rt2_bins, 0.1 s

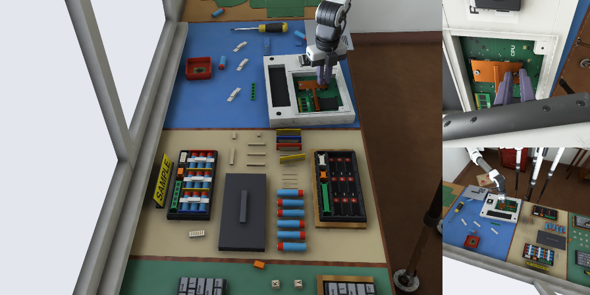R 545 227 805, 0 0 -100, -47 -88 0, 13. Base. Camera -135 1232 1679, 56 -46 -69, -69 -72 -8

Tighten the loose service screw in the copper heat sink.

0 128 128 128 128 127 174 225 128 128 128
